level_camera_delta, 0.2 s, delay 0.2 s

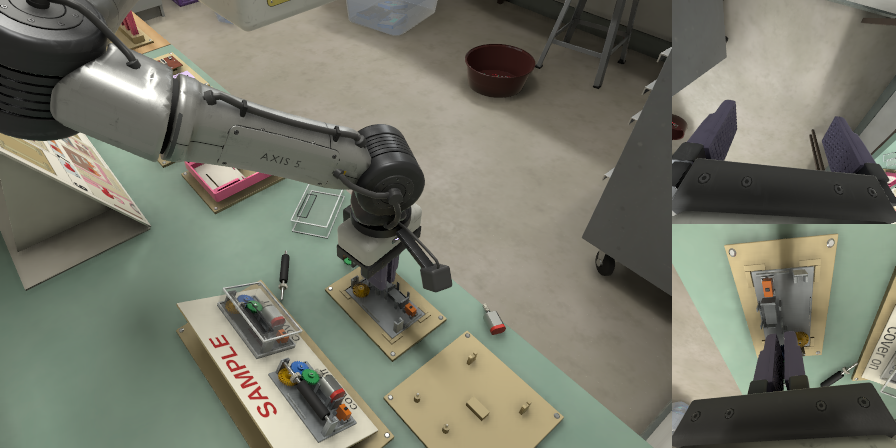R 37 518 407, 0 100 0, -72 0 -69, 6. L 597 318 671, 0 100 0, -79 0 -62, 94. Camera 571, -2 72 69, 100 3 0

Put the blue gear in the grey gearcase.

R496500501500508500494 L500500500
